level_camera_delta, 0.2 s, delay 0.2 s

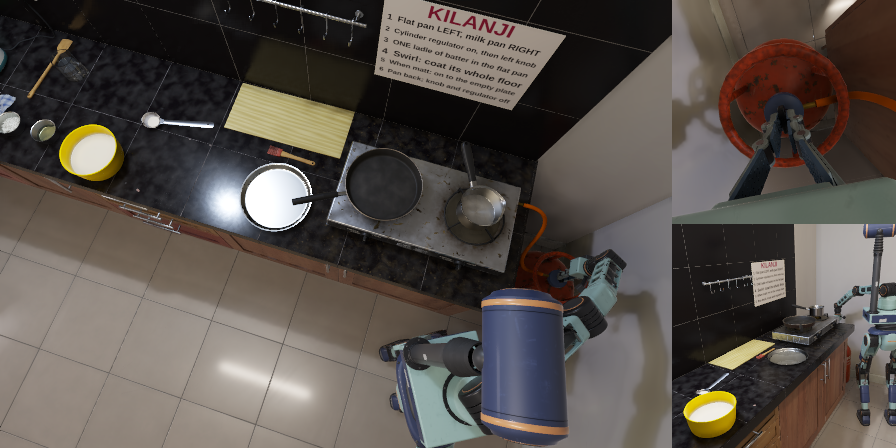R 889 1598 265, 0 100 0, -96 0 29, 11. Base. Camera 2244, 0 96 29, 100 0 0

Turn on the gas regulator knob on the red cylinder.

R500499501501498499523 B500500500
